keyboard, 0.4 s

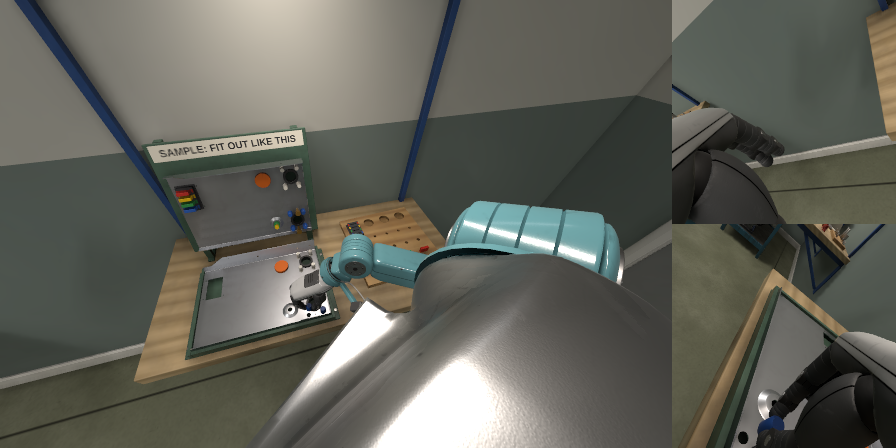R -70 558 247, -4 100 0, -100 -4 -3, 4, tips 15 33 124, 16 58 125, 7 45 62. L -447 378 -98, 0 100 0, 76 0 -65, 96, tips 15 12 123, 21 -106 124, 4 -106 125. Base. Head -50 46. Camera 633, 0 72 69, 100 0 0

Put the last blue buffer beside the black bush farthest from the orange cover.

R> a2 f17 s1 x4
